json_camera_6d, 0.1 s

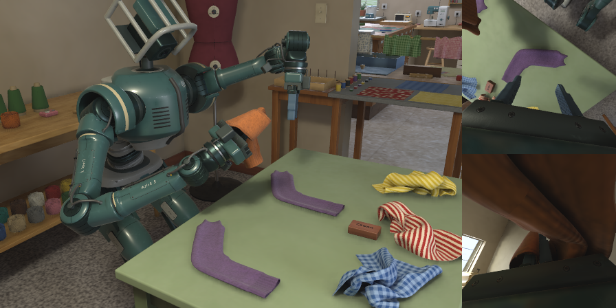R 72 -88 1088, 78 -62 11, -54 -56 63, 4. L 180 -114 1297, -4 99 16, 22 -14 96, 70. Base. Camera 1362, -2 -94 -35
{"right": {"position": [0.072, -0.088, 1.088], "rotation": [0.324, 0.551, 0.769, -0.536, -0.563, 0.629], "gripper": 0.004}, "left": {"position": [0.180, -0.114, 1.297], "rotation": [-0.974, -0.071, 0.215, 0.224, -0.144, 0.964], "gripper": 0.070}, "base": [0.000, 0.000, 0.000]}

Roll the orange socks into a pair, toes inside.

{"right": {"position": [0.075, -0.068, 1.080], "rotation": [0.159, 0.424, 0.892, -0.527, -0.727, 0.440], "gripper": 0.000}, "left": {"position": [0.180, -0.114, 1.296], "rotation": [-0.974, -0.071, 0.216, 0.224, -0.144, 0.964], "gripper": 0.070}, "base": [0.000, 0.000, 0.000]}
